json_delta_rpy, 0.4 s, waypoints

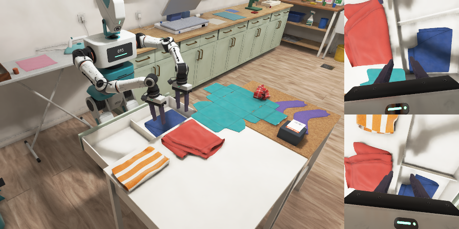R 647 -116 239, 17 7 -98, -98 -6 -17, 61. L 656 78 239, 17 -7 -98, -98 2 -18, 59. Base. Camera 1464 -888 1099, -55 59 -59, 72 70 3

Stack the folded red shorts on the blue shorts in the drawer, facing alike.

{"right": {"position": {"x": 0.1, "y": 0.4, "z": 0.2}, "rotation": {"roll": 0.0, "pitch": 0.1, "yaw": 0.0}}, "left": {"position": {"x": 0.2, "y": -0.3, "z": -0.6}, "rotation": {"roll": 0.0, "pitch": 0.1, "yaw": 0.0}}, "base": {"forward": 68.0, "left": 0.0, "turn_left": -0.1}}
